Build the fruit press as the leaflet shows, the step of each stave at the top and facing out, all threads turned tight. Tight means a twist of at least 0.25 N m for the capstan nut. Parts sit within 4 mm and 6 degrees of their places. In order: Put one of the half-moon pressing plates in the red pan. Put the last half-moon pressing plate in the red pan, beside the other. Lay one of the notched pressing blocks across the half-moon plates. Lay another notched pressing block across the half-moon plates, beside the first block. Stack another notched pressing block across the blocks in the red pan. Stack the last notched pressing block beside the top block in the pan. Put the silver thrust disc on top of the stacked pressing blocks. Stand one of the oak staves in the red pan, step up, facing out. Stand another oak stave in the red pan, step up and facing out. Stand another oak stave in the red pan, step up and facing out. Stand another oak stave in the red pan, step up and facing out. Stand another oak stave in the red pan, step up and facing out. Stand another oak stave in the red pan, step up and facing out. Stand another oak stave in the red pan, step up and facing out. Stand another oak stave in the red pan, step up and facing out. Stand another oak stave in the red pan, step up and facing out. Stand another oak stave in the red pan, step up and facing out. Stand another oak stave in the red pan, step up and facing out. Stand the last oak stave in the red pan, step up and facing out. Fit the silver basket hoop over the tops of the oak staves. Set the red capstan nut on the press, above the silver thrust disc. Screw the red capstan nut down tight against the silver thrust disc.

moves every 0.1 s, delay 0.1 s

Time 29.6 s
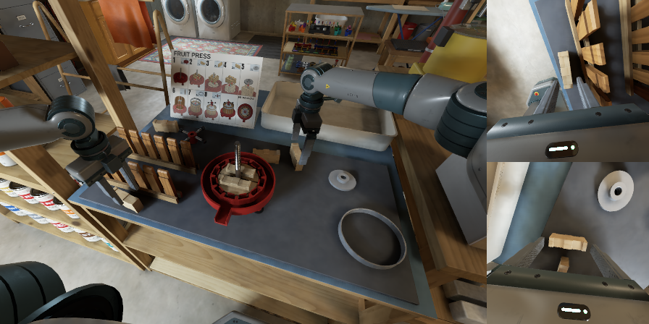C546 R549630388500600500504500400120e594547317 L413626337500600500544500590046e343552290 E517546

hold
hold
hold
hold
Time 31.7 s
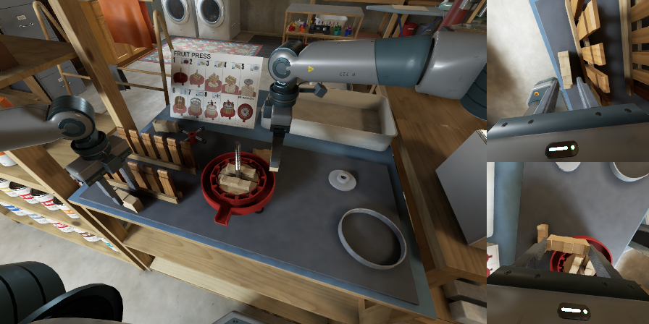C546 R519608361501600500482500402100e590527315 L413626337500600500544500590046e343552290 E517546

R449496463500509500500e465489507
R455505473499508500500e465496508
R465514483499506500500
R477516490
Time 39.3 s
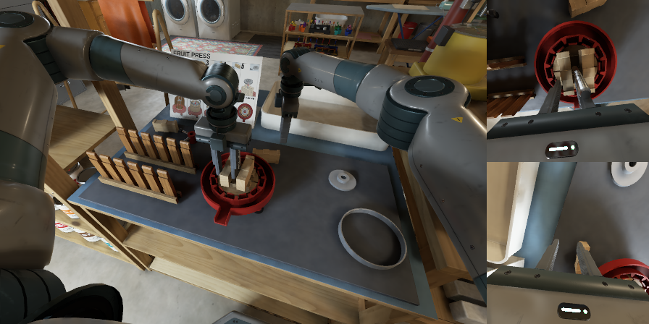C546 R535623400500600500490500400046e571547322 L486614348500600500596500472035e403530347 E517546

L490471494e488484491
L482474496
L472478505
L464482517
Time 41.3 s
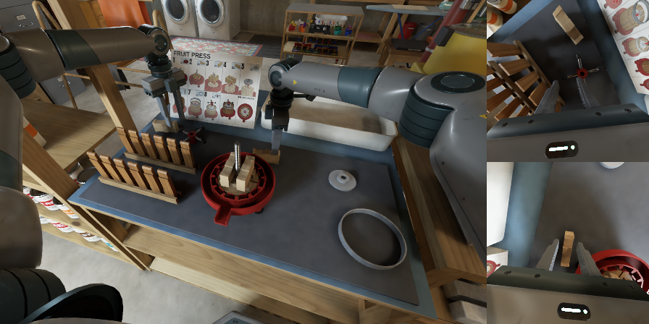C546 R527626388500600501491501400046e579544321 L435613411501600498559501580046e388536341 E517546

L467530555502462501500
L469527551501468501500
R501499498 L476521540501478501500
L485513524501487501500
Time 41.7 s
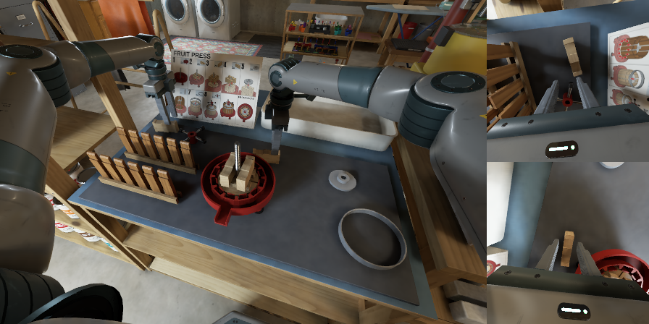C546 R527626388500600500491500400046e579544320 L424623428501600499522501598046e398544347 E517546

L494506511
hold
hold
hold
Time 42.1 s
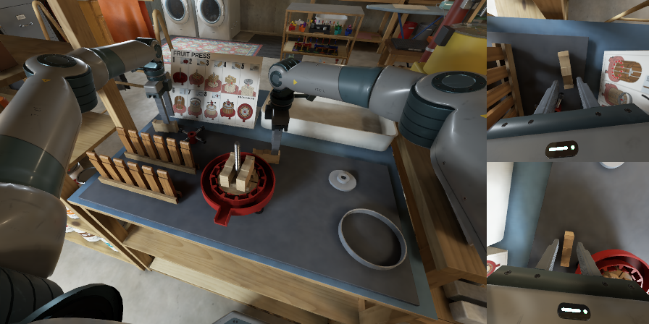C546 R526626387500600500491500400046e579544320 L419626434501600499511501599046e406548351 E517546

hold
R500509499
R499518498
R499526498
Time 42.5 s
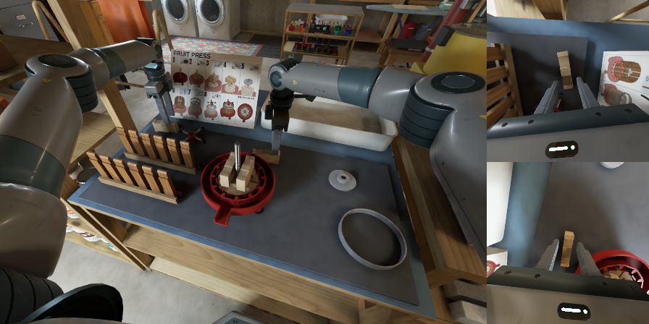C546 R526628387500600500491500400046e579546321 L420626435500600499510501599046e406548351 E517546

R499526498
R500520498
hold
R500504499500500501500
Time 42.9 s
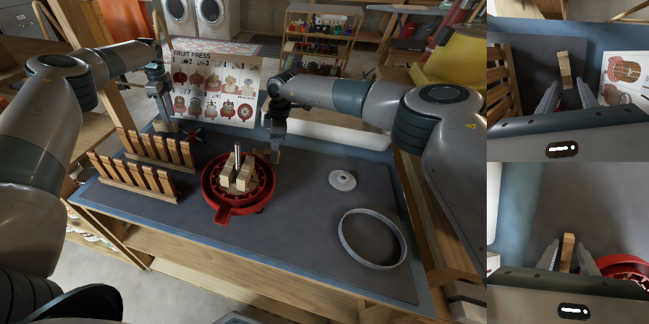C546 R526635387500600500491500400046e578550321 L420626435500600499510501599046e406548351 E517546

hold
hold
R501499499500500500460
R501499499500500500460
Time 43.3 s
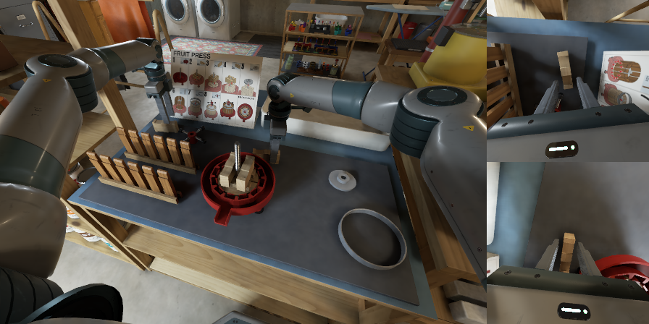C546 R526635387500600500491500400046e578550321 L420626435500600499510500599046e406548351 E517546

R501498498500500500460
R500498498500500500475
R500496498
R500483498500502500500
R500468498500504500500e496479500
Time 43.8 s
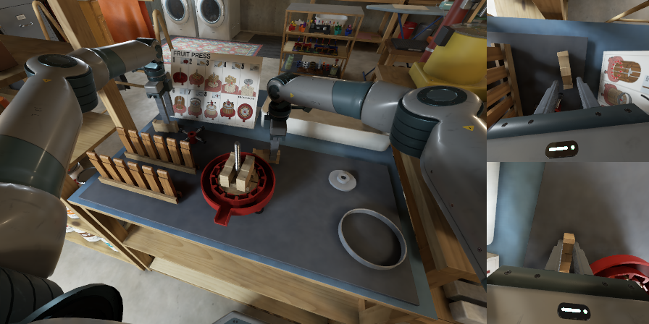C546 R526635387500600500491500400025e578550321 L420626435500600499510501599046e406548351 E517546

R497450495500507500500e498468498
R494439490500509500500e499463497
R487437482500510500500
R482441474500511500500
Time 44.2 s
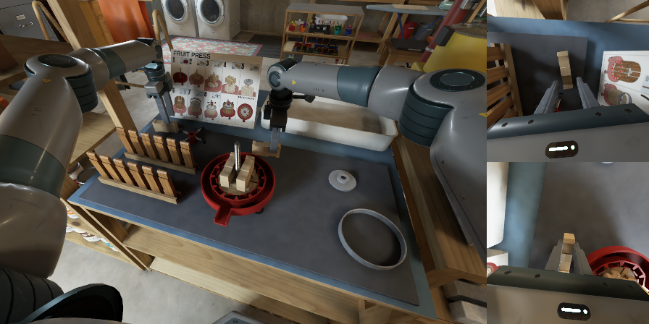C546 R525623386500600500485500401025e578542320 L420626435500600499510501599046e406548351 E517546

R476447465500511500500
R472452457500510500500
R470458451499507500500
R468464448
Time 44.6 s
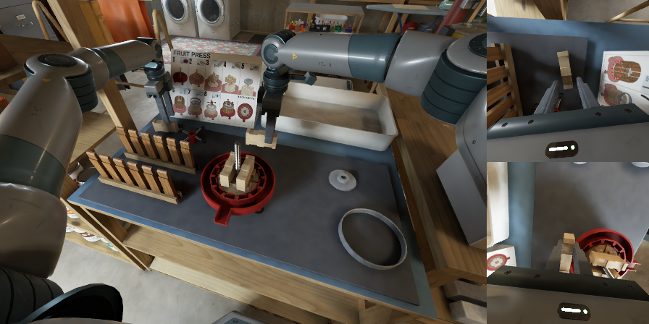C546 R517604376500600501473501404025e580527317 L420626435500600499510501599046e406548351 E517546

R467476451
R468488456 L501498498
R472502465
R478510475
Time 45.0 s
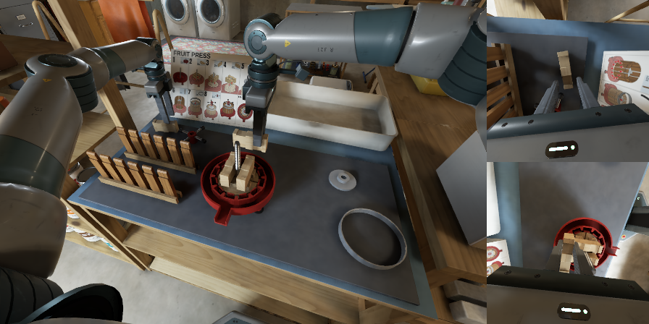C546 R508597363500600500471500404025e579521316 L420626435500600499510501599046e406548351 E517546

R487511485
hold
hold
R500500498
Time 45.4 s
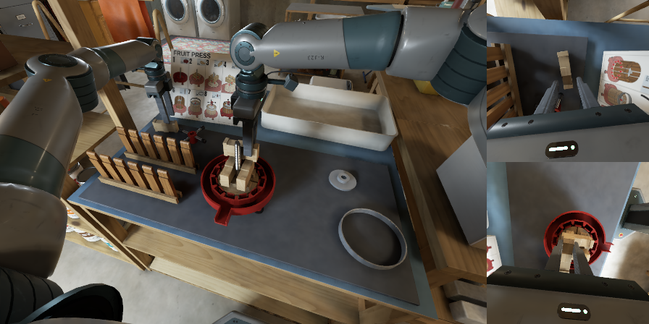C546 R503600357500600499471499404025e577522317 L420626435500600499510501599046e407548351 E517546

hold
hold
R500500498501500501500
R500502497502501501500
R500504496
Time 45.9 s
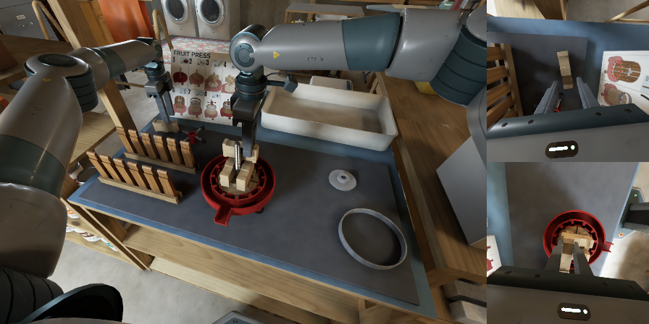C546 R502601357500600500471500404025e578522317 L420626435500600499510500599046e407548351 E517546

R501505496502501501500
R501506497
R500507498e500503501
R500507498
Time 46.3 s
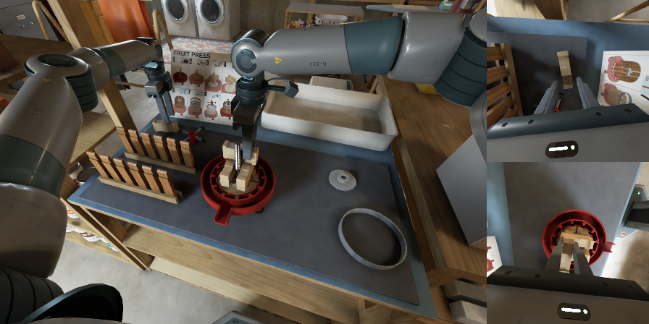C546 R503603356499600502470501405025e578523317 L420626435500600499510500599046e406548351 E517546

R500506498
hold
R501502499
hold
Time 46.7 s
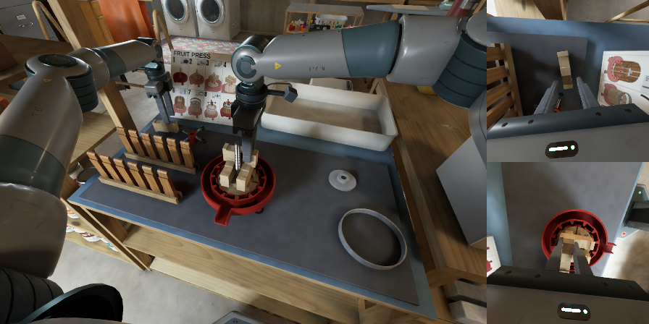C546 R502605356499600502470501405025e578523317 L420626435500600499510500599046e406548351 E517546

hold
L500507498
L500516498501500500500e505508501
L500524497
L500525497
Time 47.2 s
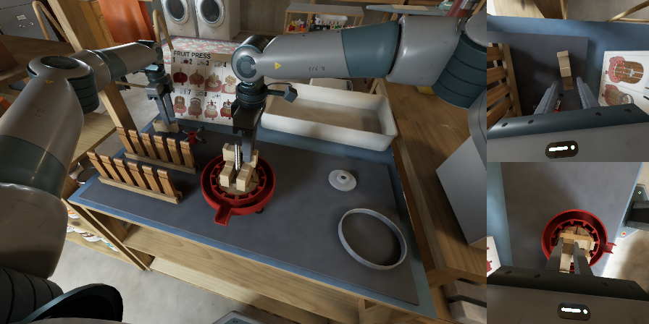C546 R502605356499600501470501405025e578523317 L420629435500600500510500599046e407549351 E517546

L500518497
hold
hold
hold
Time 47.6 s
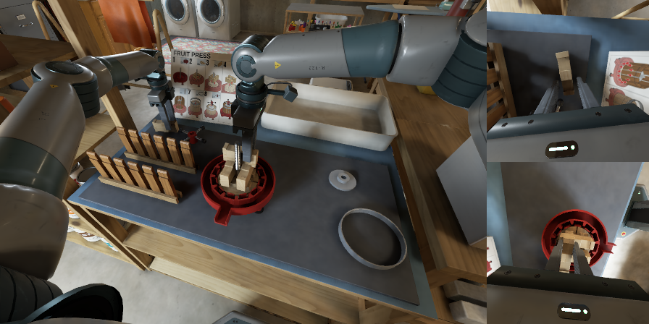C546 R502605356499600501470501405025e578523317 L419635435500600500510500599046e406551351 E517546

R501500499500500500510 L501499498500499500460
L501499498500499500460
L501499498500500500460
hold
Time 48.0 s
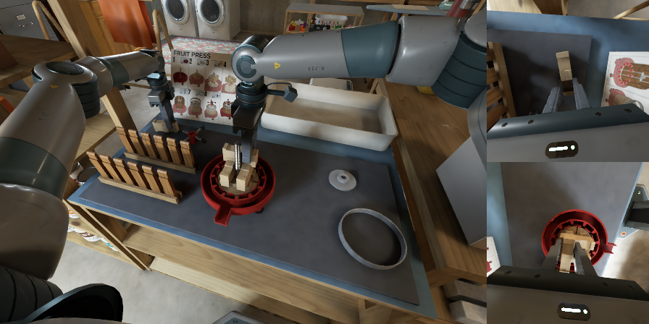C546 R502605356499600501470501405035e578523317 L419635435500600500510500600025e406551351 E517546

R500497498 L501496497
R500488498 L501484495
R501477498 L501468491
R506470498 L504453480
R513470498 L508444467e464463481
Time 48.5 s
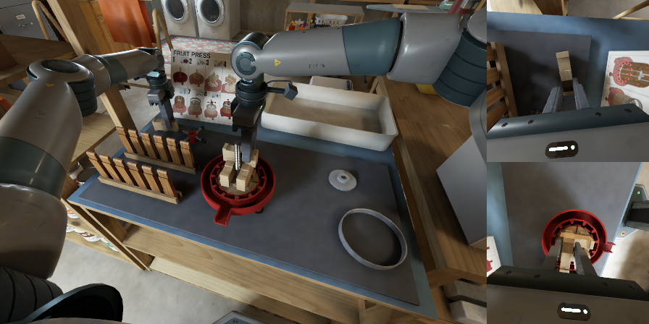C546 R502603356499600501470501405035e578522316 L420632434500600500510500599025e405550350 E517546

R527477498 L514443455500501500500
R541487499 L519447446500502500500
R556500502 L525453441499504500500
R565512504 L530459439499504500500
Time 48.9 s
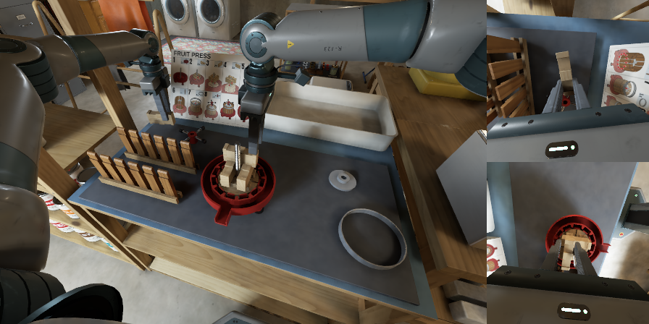C546 R509595356499600501470501405035e584518314 L423616423500600501511499599025e392538343 E517546

R570523506 L535464437499504500500e476479480
R570529506 L538468437499504500500e482481483
R570533506 L540472436499504500500e487482486
R569535505500500499500 L542474436499504500500
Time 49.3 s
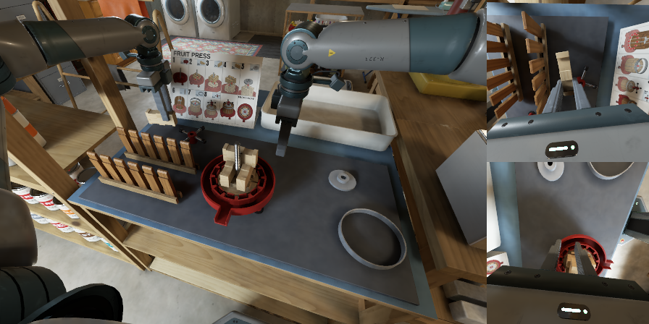C546 R531602359499600501470501405035e603524309 L434603403500600502516498599025e380529334 E517546

R569537505e540523484 L543477436499504500500
R568538504500499499524 L545479437499504500500
R568539504 L547480438499504500500
R568539503 L548482438499504500500e512484504
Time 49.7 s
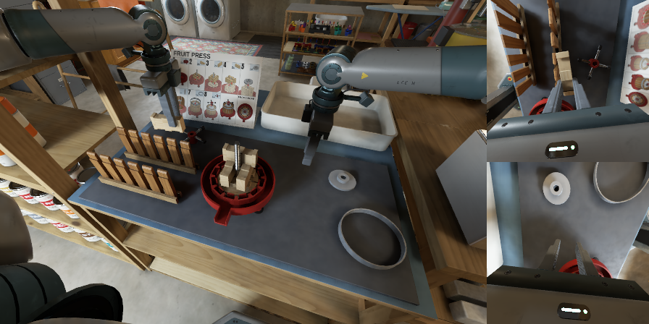C546 R549612360499600501470501405055e613529305 L445597386500600502519498598025e378526332 E517546

R568539504500500499500 L549483438499504500500e517481506
R567539504 L550484439499504500500
R564538506 L551486439499504499500
R557533506 L552487440499504499500
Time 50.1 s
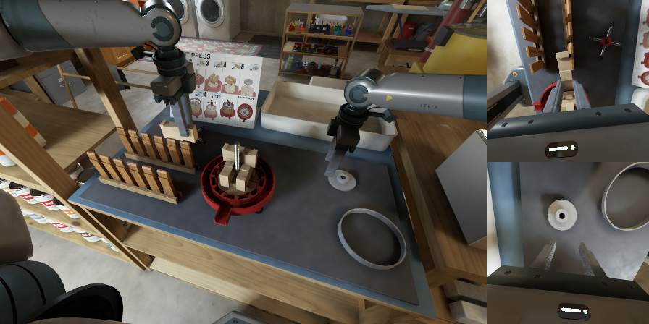C546 R572626362500600500470500404059e626539297 L461592366499600502524498597025e383519334 E517546

R541524504 L553490440499504500500e538478515
L555491442499504500500e546476517
L556495445499504500500e553476518
L556499450e557480519
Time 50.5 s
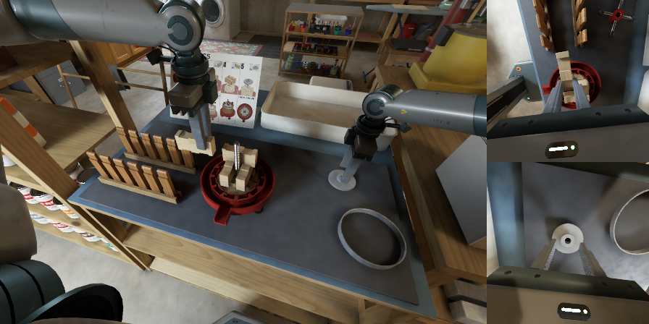C546 R584633364500600500470500404059e630543294 L475589350500600502527498596025e391514337 E517546

R501499500500500500500 L552505463e555487519
L546512477e550495518
L536520495e539506517
R499499499 L526526509e529513515
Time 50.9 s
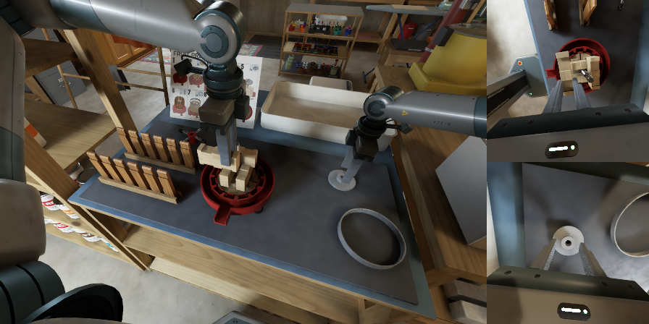C546 R585634364500600500470500405059e630544295 L492591338499600501530499596025e411509344 E517546

L516529516
L508529517
L504521512
hold
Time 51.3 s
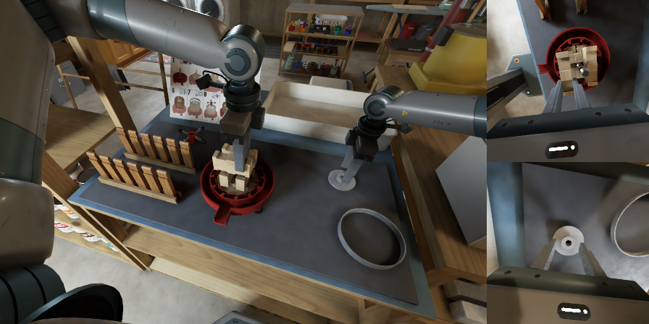C546 R585633364500600500470500404059e630544294 L498598341500600500530500596025e415513346 E517546

L500504502
hold
hold
hold
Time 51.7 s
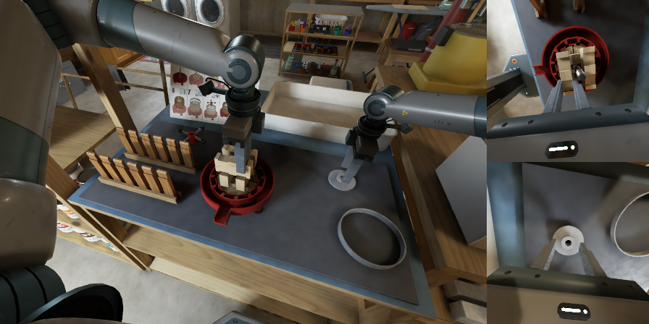C546 R585633364500600500470500405059e630544294 L498602343500600501530499596025e415515347 E517546

hold
R499499500 L499499499
hold
hold
R499499499 L499499499
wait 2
L500499500
L500500502
L501502504500501500500
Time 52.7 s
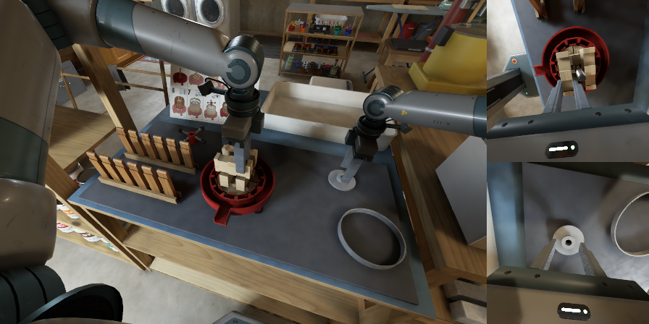C546 R585633364500600500470500404059e629544295 L498602343500600501530499596025e415515347 E517546

L501504503
L500505502
L500506500
L500506499500500499500
